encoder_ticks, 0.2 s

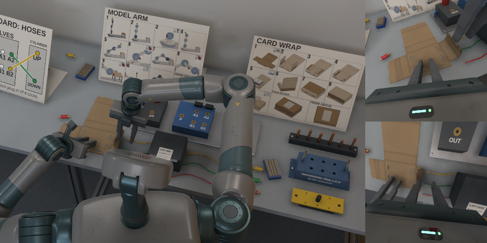R joints 96 18 -99 101 -88 73 103, 576 25 60, 5 14 -99, -33 -93 -15, 37. L joints 28 39 -31 130 -140 79 20, 597 159 19, 60 -40 -69, -56 -83 0, 22. Torso joints 611. Base. Camera -540 -14 1488, 63 -9 -77, -10 -99 4
3137,2249,919,3199,1045,2879,3220,37,2364,2487,1696,3526,460,2942,2270,22,611,0,0,2048

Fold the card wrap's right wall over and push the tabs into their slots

3101,2267,934,3210,991,2801,3225,37,2364,2482,1684,3509,459,2952,2266,22,610,0,0,2048
